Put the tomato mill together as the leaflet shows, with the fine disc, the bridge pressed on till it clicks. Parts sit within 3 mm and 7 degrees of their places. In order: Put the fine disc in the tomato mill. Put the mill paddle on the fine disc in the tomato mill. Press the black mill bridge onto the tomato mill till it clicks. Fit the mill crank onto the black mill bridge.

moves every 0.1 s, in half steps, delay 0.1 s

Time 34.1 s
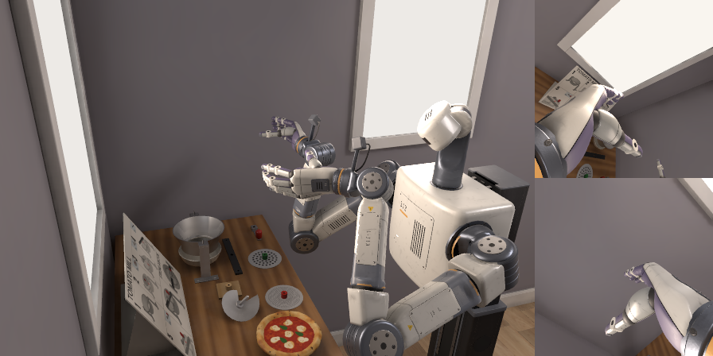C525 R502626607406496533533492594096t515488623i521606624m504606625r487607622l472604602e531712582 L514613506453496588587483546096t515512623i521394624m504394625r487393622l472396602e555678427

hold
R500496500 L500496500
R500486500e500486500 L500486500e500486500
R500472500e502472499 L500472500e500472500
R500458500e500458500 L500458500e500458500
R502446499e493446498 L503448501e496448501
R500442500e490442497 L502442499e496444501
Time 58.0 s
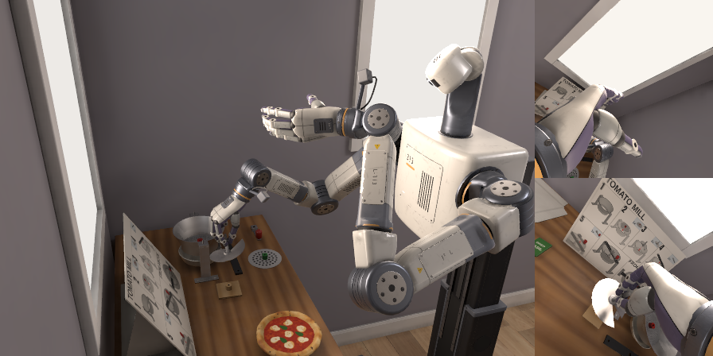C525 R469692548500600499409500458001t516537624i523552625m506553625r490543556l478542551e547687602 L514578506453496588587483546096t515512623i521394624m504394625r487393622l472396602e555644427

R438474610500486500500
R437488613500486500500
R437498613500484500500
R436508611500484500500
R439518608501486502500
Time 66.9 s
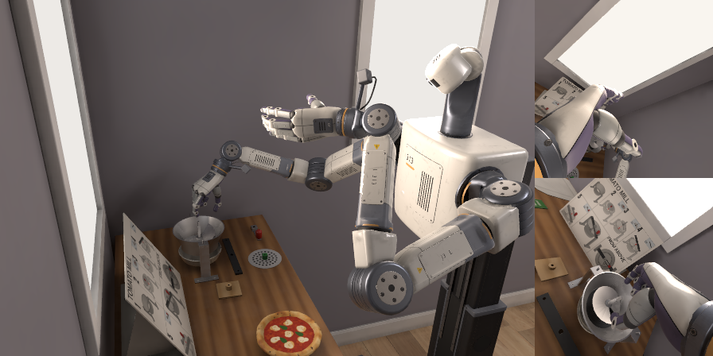C525 R451696594489599495431489429040t515508619i515583617m506544574r490540566l478539560e546674621 L514578506453496588587483546096t515512623i521394624m504394625r487393622l472396602e555644427

R576500493506520500500t500509491i500497496
R576510493506520500500t499501500i500499499m500500499r500500499l500500499
R573524495506518500500t500501498i501497499m500499500l501500500
R564538495506518498500t501502498i501497498m500500501
R552554496506518498500i501497499m500500501
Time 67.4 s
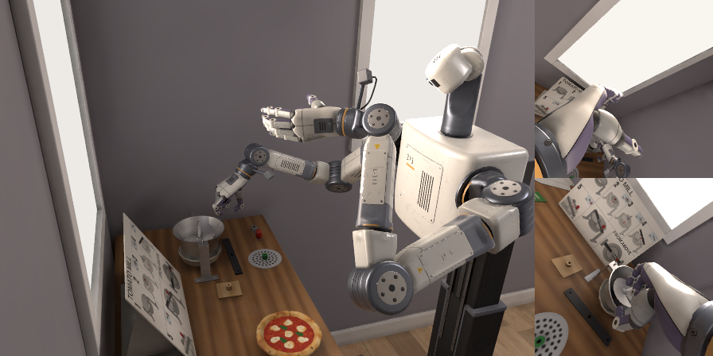C525 R469699593488599503420492441027t516517608i516575608m506543574r490540566l479539559e564680629 L514578506453496588587483546096t515512623i521394624m504394625r487393622l472396602e555644427

R539564496508520497500t500502499i500499500
R528572496508520497500t500502500i500497500m500500499l500500499e543534478
R520574497508518497500i500499500r500500501l499500500
R514576497506518500500t500501500i500498500r500501500l500500499
R508576499506518500500i500501500r500500501l500500501
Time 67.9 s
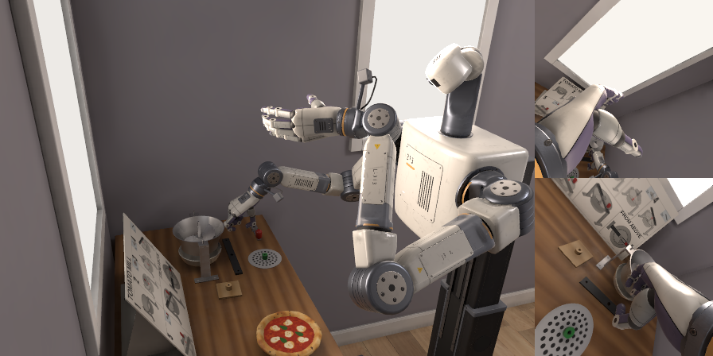C525 R478715593491599510411497454022t516521606i517572607m506544574r490540566l478539559e577687626 L514578506453496588587483546096t515512623i521394624m504394625r487393622l472396602e555644427

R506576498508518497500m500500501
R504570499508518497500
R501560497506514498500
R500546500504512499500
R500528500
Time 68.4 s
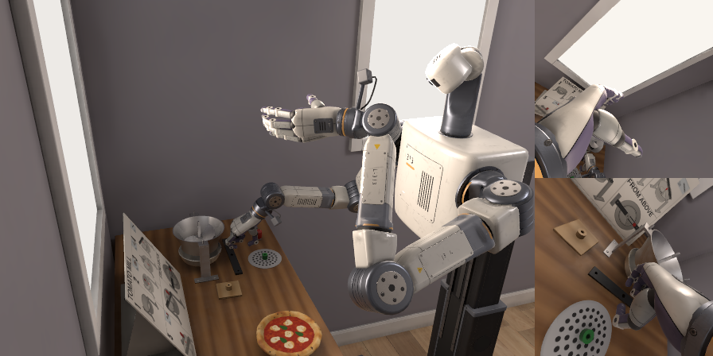C525 R479732593495599516405500468022t516521606i517573607m506544575r490540567l479539560e581694619 L514578506453496588587483546096t515512623i521394624m504394625r487393622l472396602e555644427

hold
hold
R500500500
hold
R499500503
